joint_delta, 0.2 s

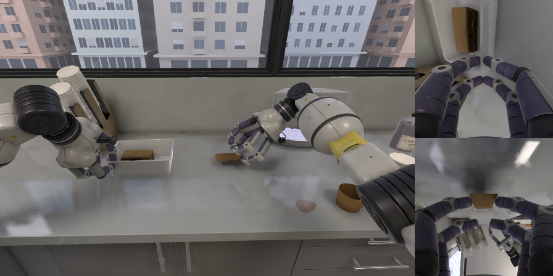R joints 86 -7 -37 20 -95 98 9, 893 97 64, -23 69 -68, -95 -32 0, 50, tips 30 -38 212, 29 38 212, -29 27 208, -29 -27 208. L joints 65 71 -44 128 -116 99 -116, 662 553 79, 54 18 -82, -78 -25 -57, 2, tips 29 10 235, 29 -17 234, -29 -11 234, -29 9 234. Torso joints 525. Camera 160 23 509, 86 22 -46, 25 -97 0

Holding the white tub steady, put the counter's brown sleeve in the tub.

R522493500475504506496485t500508496i500490496m500500500r500500500 L499500500501498499501498t500493497i500511495m500509496r500491496
